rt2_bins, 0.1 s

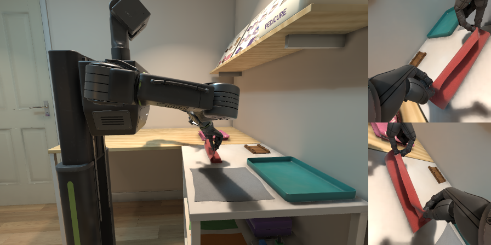R 426 155 68, -1 0 -100, 90 44 -1, 0, tips 13 37 105, 20 46 105, 6 44 106, -9 35 47, -18 35 43. L 433 361 67, -1 0 -100, -94 34 1, 0, tips 15 -40 101, 19 -50 105, 5 -44 103, -8 -36 47, -18 -35 43. Base. Camera 249 -677 328, 4 99 -15, 100 -4 -2

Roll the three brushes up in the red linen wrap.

0 138 127 123 128 128 128 254 128 128 128 128 128 128 128 128 128 128 128 128 128 128 128 138 127 123 128 128 128 255 128 128 128 128 128 128 128 128 128 128 128 128 128 128 128 128 128 128
